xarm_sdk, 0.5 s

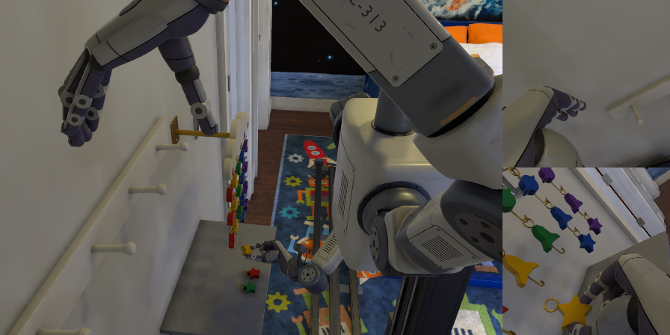R 318 -307 130, 98 -14 -16, -14 -99 -1, 12, tips 15 26 125, 16 61 125, 7 45 63, -10 43 56, -22 42 51. L 413 368 921, 0 0 -100, -100 0 0, 96, tips 15 12 123, 21 -106 124, 4 -106 125, -13 -107 122, -28 -104 102. Base. Camera 310 763 1120, 1 -85 -53, -100 -1 0
right.set_servo_cartesian([318.2, -306.7, 130.5, -177.5, -81.1, -10.6])
right.set_gripper_position(104)
right.move_thumb(15.3, 26.4, 124.5)
right.move_index(15.6, 61.1, 125.4)
right.move_middle(6.8, 45.3, 63.1)
right.move_ring(-10.1, 43.3, 55.8)
right.move_little(-21.7, 41.5, 50.9)
left.set_servo_cartesian([413.4, 368.4, 921.3, -180.0, -0.1, -89.9])
left.set_gripper_position(850)
left.move_thumb(15.0, 12.0, 123.1)
left.move_index(21.1, -105.6, 124.2)
left.move_middle(4.0, -106.2, 125.3)
left.move_ring(-12.6, -106.9, 121.5)
left.move_little(-28.2, -104.4, 102.2)
base.move(0.0, 0.0, 0.0)

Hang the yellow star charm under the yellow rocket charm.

right.set_servo_cartesian([300.1, -327.4, 147.8, 3.3, -88.1, 169.0])
right.set_gripper_position(0)
right.move_thumb(16.3, 39.4, 121.5)
right.move_index(17.4, 50.3, 122.2)
right.move_middle(6.8, 44.7, 63.7)
right.move_ring(-10.4, 42.9, 55.8)
right.move_little(-20.9, 40.8, 51.7)
left.set_servo_cartesian([413.5, 368.5, 921.2, -180.0, -0.1, -89.9])
